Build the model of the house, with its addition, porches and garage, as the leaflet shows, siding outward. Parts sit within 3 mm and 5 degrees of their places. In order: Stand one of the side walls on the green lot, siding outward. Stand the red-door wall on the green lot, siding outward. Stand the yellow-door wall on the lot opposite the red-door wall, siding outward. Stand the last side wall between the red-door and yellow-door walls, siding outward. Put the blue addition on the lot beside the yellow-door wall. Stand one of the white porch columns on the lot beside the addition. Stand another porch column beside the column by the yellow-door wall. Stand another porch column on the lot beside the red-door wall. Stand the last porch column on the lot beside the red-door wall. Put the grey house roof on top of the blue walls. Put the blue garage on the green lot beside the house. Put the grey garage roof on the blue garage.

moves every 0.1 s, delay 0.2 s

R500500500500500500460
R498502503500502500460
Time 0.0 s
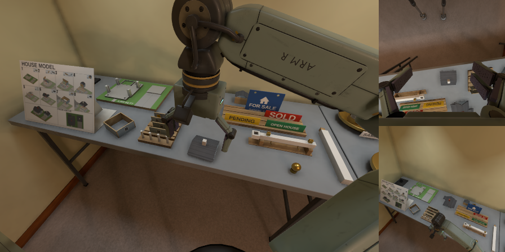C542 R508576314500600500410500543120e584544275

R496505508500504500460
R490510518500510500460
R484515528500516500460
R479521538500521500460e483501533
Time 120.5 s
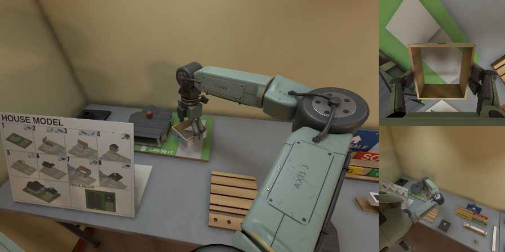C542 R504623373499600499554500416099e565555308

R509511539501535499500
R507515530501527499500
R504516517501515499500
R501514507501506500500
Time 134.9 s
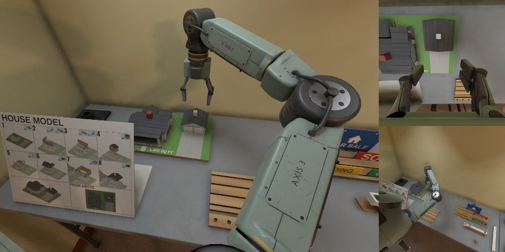C542 R510589380500600500599500483080e560551309

hold
hold
hold
hold
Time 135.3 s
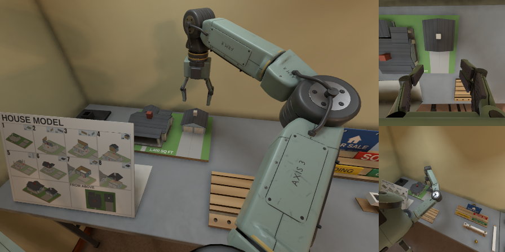C542 R510590380500600500599500483080e560551309

done
